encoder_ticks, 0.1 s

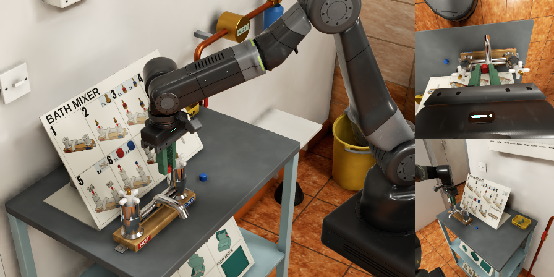R joints -55 36 75 0 70 45, 417 397 168, -1 -1 -100, -18 98 -1, 18. Torso joints 470. Base. Camera -501 1161 1046, 59 -58 -56, -70 -72 0
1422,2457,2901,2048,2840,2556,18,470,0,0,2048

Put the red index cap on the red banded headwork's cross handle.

1396,2505,2791,2049,2899,2581,0,470,0,0,2048
